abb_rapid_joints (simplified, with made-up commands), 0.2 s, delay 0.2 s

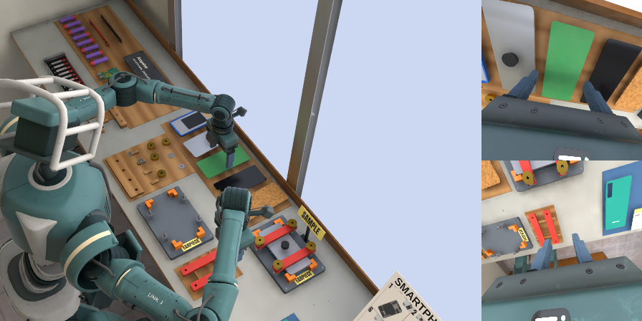R joints 124 72 -104 121 -72 101 -130, 353 -311 181, 1 -1 -100, -2 -100 1, 40. L joints 85 15 -85 64 84 -91 49, 565 76 38, 0 0 -100, -1 -100 0, 87. Torso joints 366. Base. Camera -154 -991 1545, 39 51 -77, 84 -55 5
T_ROB_R: MoveAbsJ [124.3,72.5,-104.1,121.0,-72.1,100.9,-130.2], v10, fine, tool0;
T_ROB_R: g_MoveTo 40.4;
T_ROB_L: MoveAbsJ [85.0,15.0,-85.2,64.5,84.0,-90.9,48.8], v10, fine, tool0;
T_ROB_L: g_MoveTo 87.4;
Set_torso [366.4];
Set_base [0.0,0.0,0.0];

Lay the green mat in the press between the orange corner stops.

T_ROB_R: MoveAbsJ [124.3,72.5,-104.1,121.1,-72.2,100.9,-130.2], v10, fine, tool0;
T_ROB_L: MoveAbsJ [84.0,14.4,-87.6,63.2,84.3,-88.0,48.4], v100, fine, tool0;
